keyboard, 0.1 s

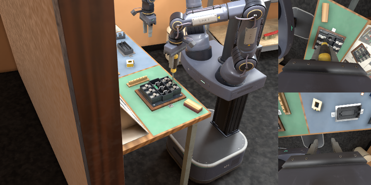R 46 887 1599, 0 100 0, -48 0 88, 45. L 164 849 1225, 0 100 0, -71 0 -71, 29. Base. Camera 1915, 0 64 77, 100 0 0

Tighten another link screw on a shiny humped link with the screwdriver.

L> f4 x29
